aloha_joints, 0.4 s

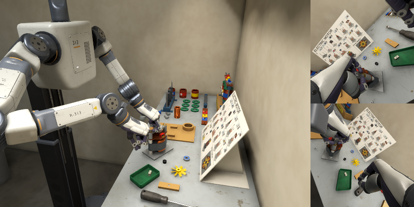R joints 34 64 -57 127 43 -57 32, 441 -203 178, -2 -1 -100, 86 50 -2, 0, tips 13 38 123, 19 48 125, 7 44 68, -10 41 61, -21 40 55. L joints 27 12 -63 112 -4 -98 58, 439 -14 134, 0 7 -100, -100 6 1, 5, tips 18 -33 106, 19 -61 108, 7 -43 71, -10 -40 61, -21 -39 56. Torso joints 904. Base. Camera 668 -846 644, -22 89 -39, 97 24 -1
[0.470, 0.217, -1.095, 1.959, -0.065, -1.705, 1.010, 0.05, 0.018, -0.033, 0.106, 0.019, -0.061, 0.108, 0.007, -0.043, 0.071, -0.010, -0.040, 0.061, -0.021, -0.039, 0.056, 0.597, 1.112, -0.989, 2.217, 0.756, -0.994, 0.558, 0.00, 0.013, 0.038, 0.123, 0.019, 0.048, 0.125, 0.007, 0.044, 0.068, -0.010, 0.041, 0.061, -0.021, 0.040, 0.055, 0.904, 0.000, 0.000, 0.000]

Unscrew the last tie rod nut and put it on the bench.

[0.645, 0.473, -1.157, 1.973, 0.526, -1.174, 0.330, 0.05, 0.018, -0.032, 0.106, 0.018, -0.061, 0.108, 0.007, -0.043, 0.074, -0.010, -0.040, 0.066, -0.021, -0.039, 0.058, 0.596, 1.115, -0.989, 2.216, 0.758, -0.990, 0.556, 0.00, 0.014, 0.042, 0.122, 0.019, 0.051, 0.125, 0.007, 0.044, 0.068, -0.010, 0.041, 0.061, -0.021, 0.040, 0.055, 0.904, 0.000, 0.000, 0.000]
